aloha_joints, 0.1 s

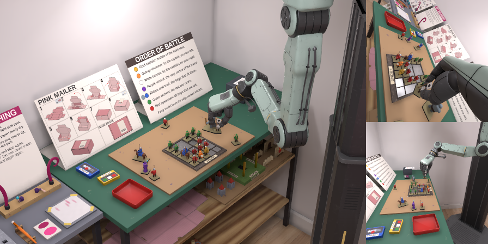R joints 72 -5 103 38 -77 -81, 330 -352 129, 9 -22 -97, 100 7 8, 1, tips 20 41 148, 22 68 150, 8 54 76, -13 51 67. Torso joints 830. Base. Camera 287 1518 1370, 8 -83 -55, -100 -9 -1
[1.252, -0.086, 1.797, 0.655, -1.335, -1.419, 0.01, 0.020, 0.041, 0.148, 0.022, 0.068, 0.150, 0.008, 0.054, 0.076, -0.013, 0.051, 0.067, 0.830, 0.000, 0.000, 0.000]

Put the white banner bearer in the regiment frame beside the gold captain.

[1.255, -0.019, 1.725, 0.730, -1.528, -1.635, 0.00, 0.020, 0.050, 0.145, 0.023, 0.059, 0.147, 0.008, 0.054, 0.076, -0.013, 0.050, 0.068, 0.830, 0.000, 0.000, 0.000]
